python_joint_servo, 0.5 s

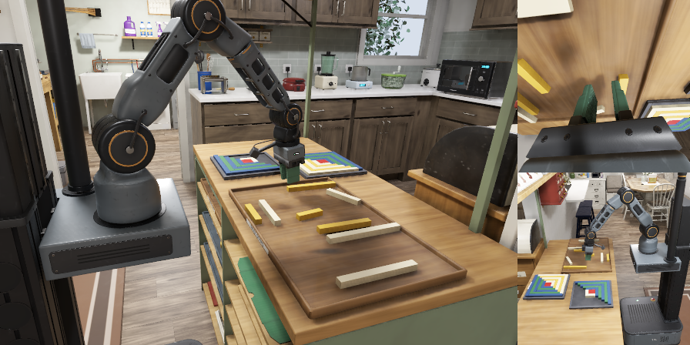R joints -11 28 110 -3 34 10, 524 85 75, 13 0 -99, -7 100 -1, 27. Torso joints 512. Base. Camera 103 -757 435, 33 88 -35, 94 -35 2
arm.servo_j([-0.198, 0.495, 1.920, -0.048, 0.585, 0.167])
arm.gripper.move(0.027)
torso.move(0.512)
base.move(0.000, 0.000, 0.000)

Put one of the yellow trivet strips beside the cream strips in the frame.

arm.servo_j([0.060, 0.508, 1.904, -0.001, 0.662, -0.157])
